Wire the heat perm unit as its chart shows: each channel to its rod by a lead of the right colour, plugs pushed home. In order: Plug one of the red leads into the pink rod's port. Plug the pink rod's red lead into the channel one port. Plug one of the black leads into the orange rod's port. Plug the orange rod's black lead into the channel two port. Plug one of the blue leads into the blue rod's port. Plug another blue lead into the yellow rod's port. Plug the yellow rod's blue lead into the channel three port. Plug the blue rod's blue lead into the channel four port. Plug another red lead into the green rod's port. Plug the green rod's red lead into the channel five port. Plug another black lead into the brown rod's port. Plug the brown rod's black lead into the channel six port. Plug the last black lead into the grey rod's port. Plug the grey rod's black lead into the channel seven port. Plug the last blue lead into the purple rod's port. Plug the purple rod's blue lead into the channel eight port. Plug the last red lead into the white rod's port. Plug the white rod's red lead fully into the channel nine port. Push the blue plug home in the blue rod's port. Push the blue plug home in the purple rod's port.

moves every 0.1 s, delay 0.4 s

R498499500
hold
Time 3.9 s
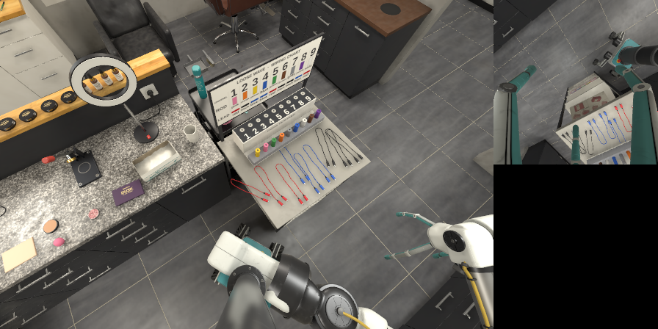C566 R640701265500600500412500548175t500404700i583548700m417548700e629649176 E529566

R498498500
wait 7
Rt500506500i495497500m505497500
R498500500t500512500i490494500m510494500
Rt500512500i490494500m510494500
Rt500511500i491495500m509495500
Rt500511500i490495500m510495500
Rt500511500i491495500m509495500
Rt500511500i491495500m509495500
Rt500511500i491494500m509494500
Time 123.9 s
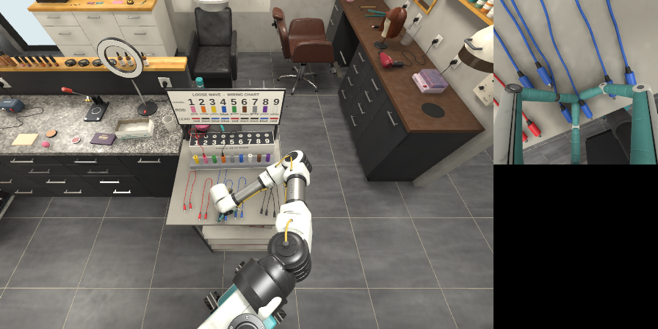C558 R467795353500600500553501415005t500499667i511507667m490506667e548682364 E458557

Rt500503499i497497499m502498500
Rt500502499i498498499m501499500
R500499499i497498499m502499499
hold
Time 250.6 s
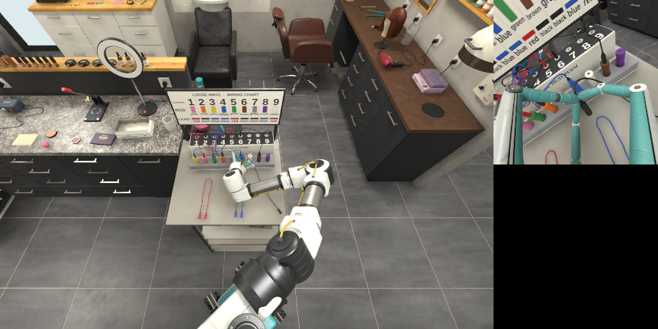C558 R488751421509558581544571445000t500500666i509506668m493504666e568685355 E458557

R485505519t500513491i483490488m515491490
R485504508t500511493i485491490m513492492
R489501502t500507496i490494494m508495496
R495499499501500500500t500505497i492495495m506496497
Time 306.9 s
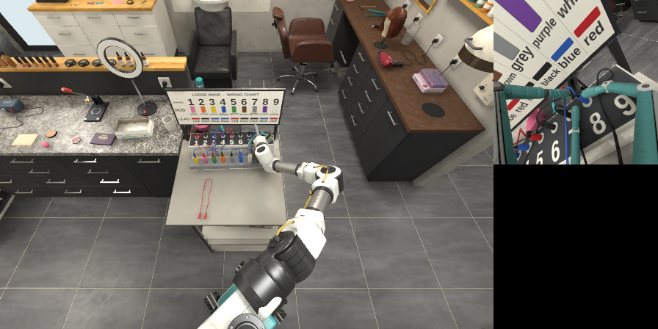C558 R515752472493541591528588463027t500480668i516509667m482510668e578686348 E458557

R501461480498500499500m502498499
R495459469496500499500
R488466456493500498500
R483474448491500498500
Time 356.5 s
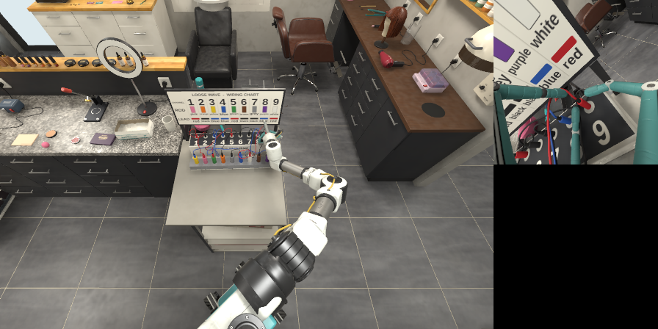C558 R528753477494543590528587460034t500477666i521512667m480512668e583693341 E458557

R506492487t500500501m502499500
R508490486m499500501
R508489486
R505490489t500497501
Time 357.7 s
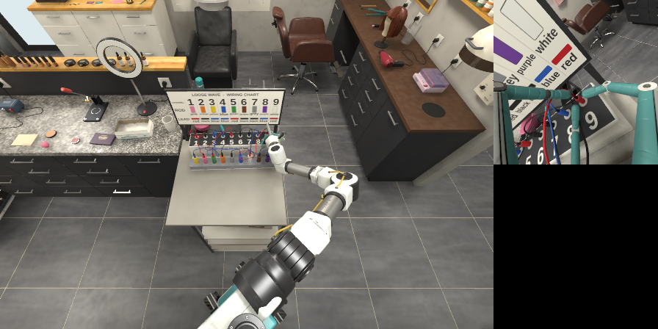C558 R531750469494544590529587460025t500483667i517510667m483509667e590683339 E458557

hold
R497503500500499497500t500503499i498499500m503498500
R493507502500497494500t500505499i496498500m504497500
R490510504500496492500t500505500
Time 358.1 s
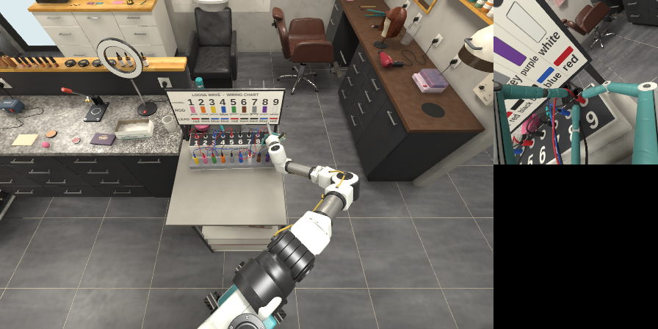C558 R531749469494543590529587460028t500478668i517510667m483510667e590683340 E458557

R490509506501496492500t500502499m502499499
R493507508501497494500t500504498i496497498m505497498
R495503511t500500501i499499500m501500500
R497500512t500499501i500500501m499501501
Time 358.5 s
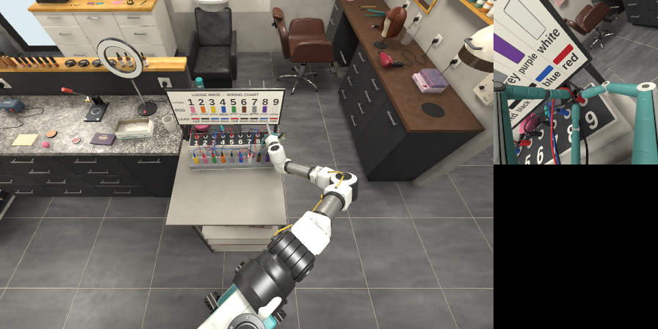C558 R530750470494544590531586460021t500483667i515509667m486508667e589684340 E458557

R498498512
R499499507
hold
hold
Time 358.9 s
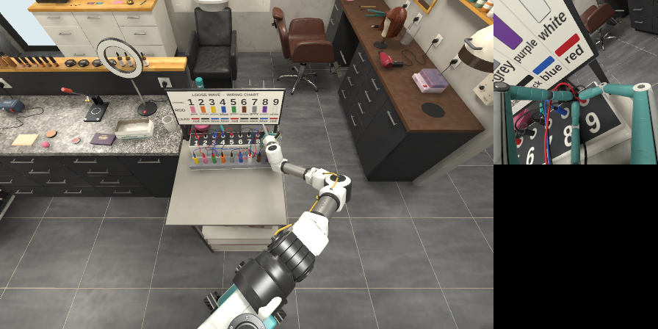C558 R528754473494544590539584462012t500487666i511506666m490506666e585690341 E458557

Rt500502500i498499500m502499500
Rt500505500i496498500m504498500
Ri496498500
Rt500505500i500501500m500501500
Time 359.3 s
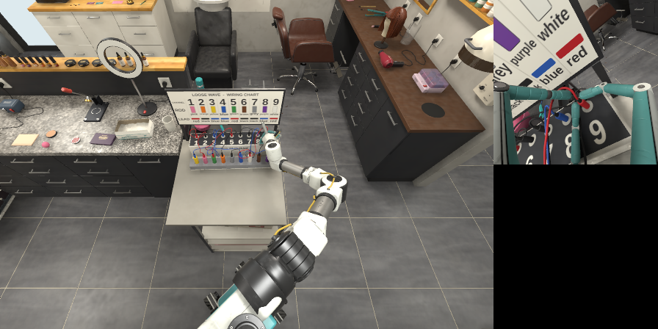C558 R527754477494544590540584462016t500485667i512507667m488507667e583692342 E458557

Rt500505501i501500500
hold
Rt500505500
Rt500506500
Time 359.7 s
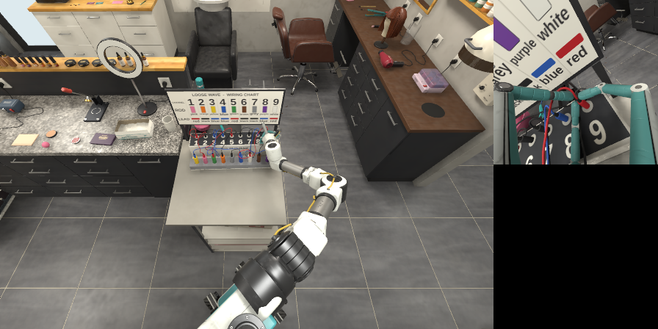C558 R527754477494544590540584462010t500490667i510506668m489505668e583692342 E458557

Rt500501499i499500499m501500500
Rt500503497i495498497m504497498
Rt500505496i492496496m507496497
hold
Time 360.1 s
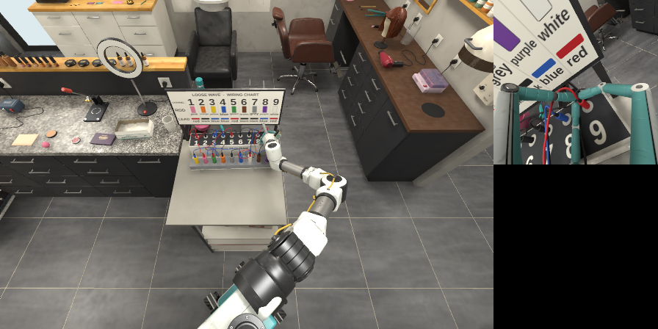C558 R527754477494544590540584462008t500496668i511506668m489507667e583692342 E458557

hold
hold
hold
R501498498
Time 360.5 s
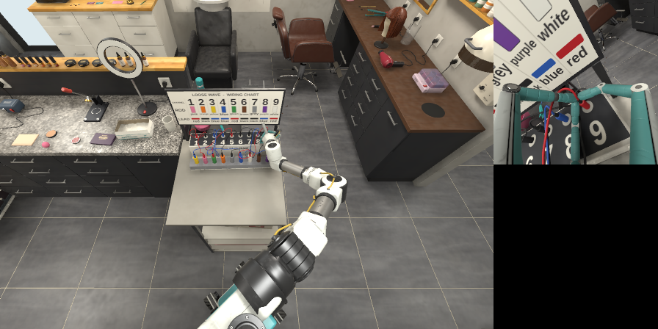C558 R527754477494544590540584462002t500497667i510505667m492504666e583692342 E458557

hold
hold
Rt500505497i493496497m504499498
Rm505498498
hold
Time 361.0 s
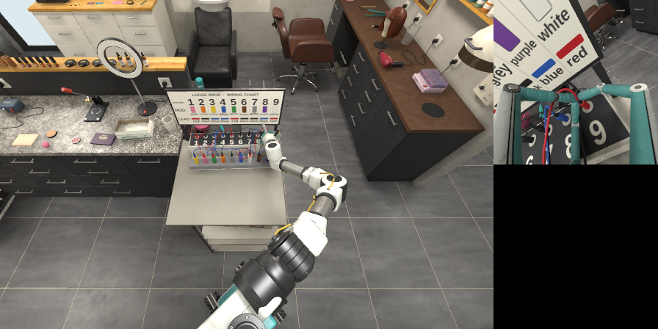C558 R527754477494544590540584462002t500498667i509505667m493503666e583692342 E458557

R500499499t500506497i492496496
R499498500m506498498
R499498501
R499497501
R500496500t500506496i494497496m506497497
R500495500t500505497i495497497m505497498
Rt500503499i497499499m503498500
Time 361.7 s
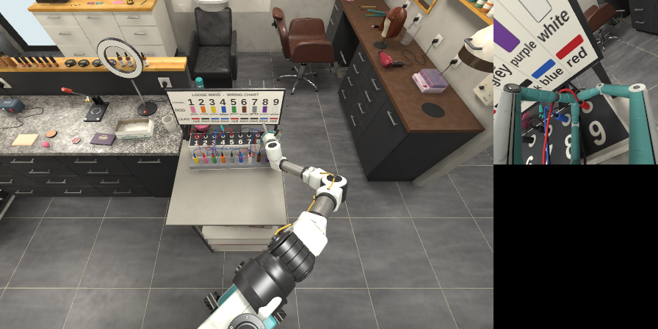C558 R527754477494544590540584462000t500498667i508504667m493503665e583692342 E458557

Rt500502499i498499499m502499500
Rt500503498i496498498m503498499
R500497498t500504498m504497498
Rt500505497i494497497m505497497
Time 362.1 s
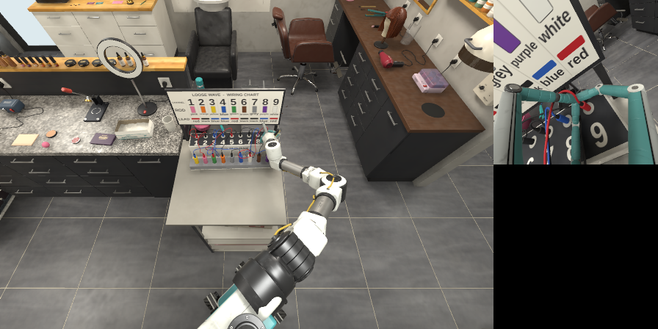C558 R527753478494544590540584462000t500499666i507504667m493504666e582692343 E458557

Ri494496496m506497497
Rt500506497i493496496m506496497
Rt500504497i494497496m505497497
Rt500496499i499500498m500500499
Rt500487500i505503500m495503500
Rt500485501i507504501m493504501
Rt500487501
Rt500492501m496502501
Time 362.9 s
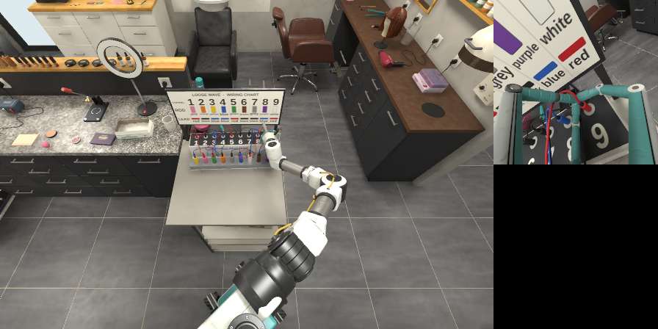C558 R527753478494544590540584462000t500500667i507504667m493504666e582692343 E458557

hold
Rm498502501
hold
Rt500499501
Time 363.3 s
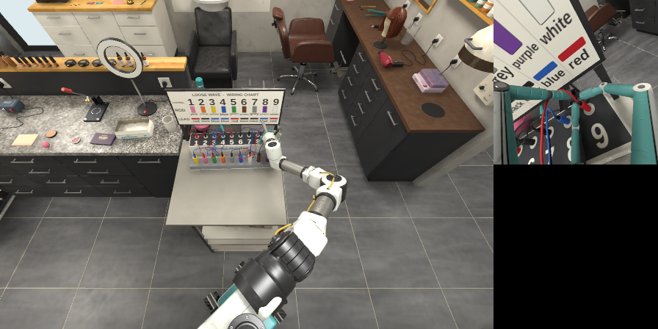C558 R527753478494544590540584462018t500485667i513508667m487507667e582692343 E458557

R500498497499501501500m500501500
R500499496499502503500t500500501m501500500
R501500495499503505500m502499500
R501501495499503506500
R501502494499503507500t500501500
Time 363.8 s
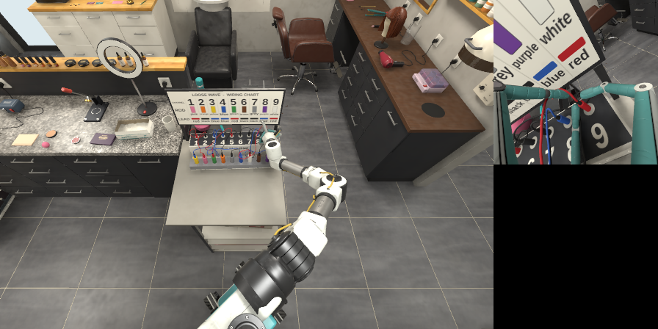C558 R527753478494543590539584462022t500482667i514508668m484509668e582692342 E458557

R500501494498503507500
R500501495499503506500
hold
Rt500501500
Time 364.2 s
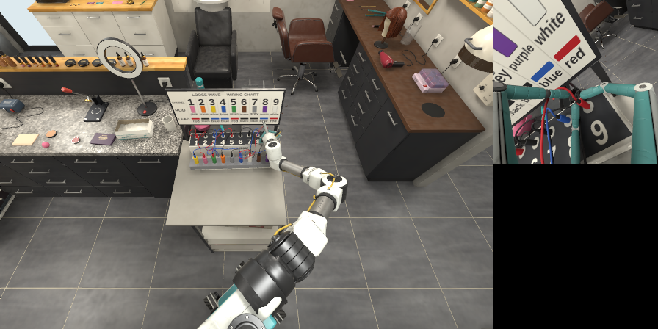C558 R528753477494544589533585460021t500482668i514508668m486508668e583692342 E458557

Rt500501499
Rt500506499i496497500m505497500
hold
Rt500505500i496497500m505497500
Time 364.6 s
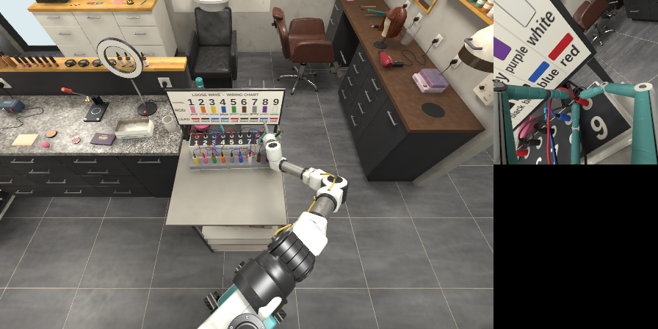C558 R528754476494545589527587458020t500483668i514508668m486508668e583692341 E458557

Rt500505500i500500499m500501499
Rt500505500
Rt500506500
Rt500506500
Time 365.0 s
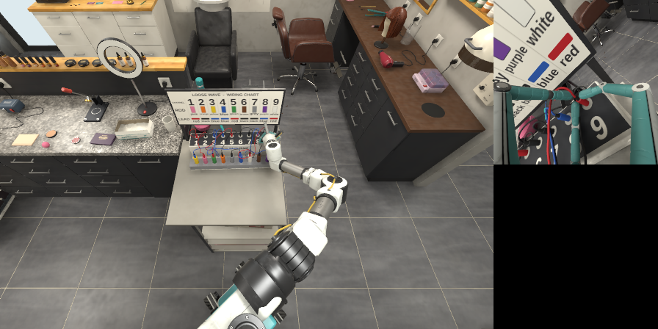C558 R528754476494545589527587458013t500487668i512506668m488506669e583692341 E458557

Rt500501499i499500500m501499500
Rt500506495i492496496m508495496
Rt500511492i486493493m514492492
Ri487493493
